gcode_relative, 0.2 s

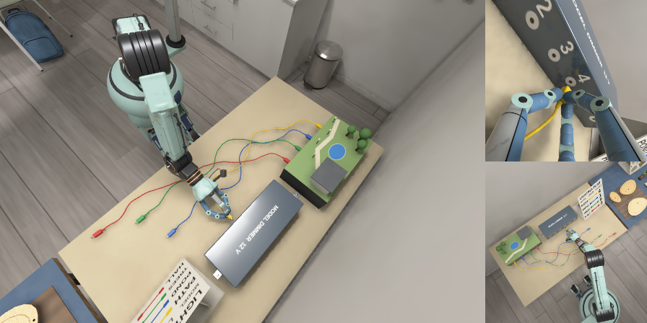R 608 -193 56, 91 -1 -42, 20 -87 45, 5, tips 0 -14 146, 4 2 145, -11 8 146. Base. Camera 760 -341 880, -26 37 -89, 74 67 6

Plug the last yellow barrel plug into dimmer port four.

G91 G1 X6.7 Y0.3 Z-1.2 A0.0 B0.0 C0.0 S0.0
